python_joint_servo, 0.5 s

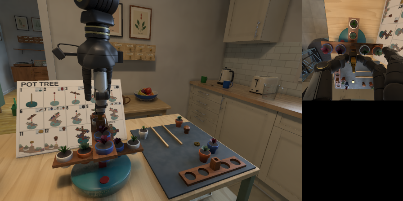R joints -27 34 -9 95 7 51 30, 705 249 251, 2 1 -100, 97 -25 2, 19, tips 0 -22 175, 30 94 176, 0 20 177, -30 95 176. Torso joints 615. Camera 285 389 399, 75 -59 -29, -60 -80 5
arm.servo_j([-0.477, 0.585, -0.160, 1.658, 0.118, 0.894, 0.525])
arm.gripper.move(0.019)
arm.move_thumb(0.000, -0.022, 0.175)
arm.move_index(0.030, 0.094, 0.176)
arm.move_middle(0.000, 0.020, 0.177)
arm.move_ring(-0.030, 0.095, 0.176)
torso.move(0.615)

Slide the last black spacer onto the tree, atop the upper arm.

arm.servo_j([-0.473, 0.610, -0.155, 1.672, 0.123, 0.853, 0.521])
arm.gripper.move(0.004)
arm.move_thumb(0.000, -0.014, 0.172)
arm.move_middle(0.000, 0.007, 0.172)
